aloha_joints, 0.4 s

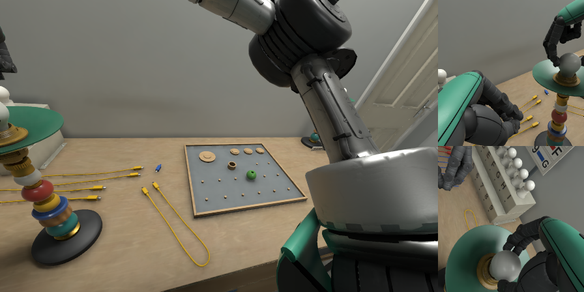R joints 140 22 -94 94 91 -77 60, 525 43 344, 2 0 -100, 97 26 2, 37, tips 11 20 124, 24 72 125, 7 73 126, -10 43 55, -22 42 51. L joints 77 47 -25 81 109 -87 -3, 564 209 317, -23 -57 -79, -73 63 -25, 0, tips 13 -41 123, 22 -49 125, 4 -51 125, -12 -51 122, -28 -53 109. Torso joints 159. Base. Head -41 24. Camera 175 -60 467, 57 -60 -56, -64 -76 16
[1.345, 0.828, -0.443, 1.416, 1.907, -1.520, -0.060, 0.00, 0.013, -0.041, 0.123, 0.022, -0.049, 0.125, 0.004, -0.051, 0.125, -0.012, -0.051, 0.122, -0.028, -0.053, 0.109, 2.443, 0.378, -1.647, 1.642, 1.594, -1.340, 1.051, 0.38, 0.011, 0.020, 0.124, 0.024, 0.072, 0.125, 0.007, 0.073, 0.126, -0.010, 0.043, 0.055, -0.022, 0.042, 0.051, 0.159, 0.000, 0.000, 0.000, -0.714, 0.418]

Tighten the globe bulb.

[1.345, 0.829, -0.442, 1.415, 1.908, -1.520, -0.061, 0.00, 0.014, -0.044, 0.123, 0.022, -0.051, 0.125, 0.004, -0.052, 0.125, -0.012, -0.052, 0.122, -0.028, -0.053, 0.109, 2.398, 0.415, -1.607, 1.643, 1.619, -1.290, 0.884, 0.23, 0.022, 0.051, 0.115, 0.022, 0.055, 0.121, 0.006, 0.056, 0.119, -0.010, 0.044, 0.055, -0.021, 0.041, 0.051, 0.159, 0.000, 0.000, 0.000, -0.713, 0.418]
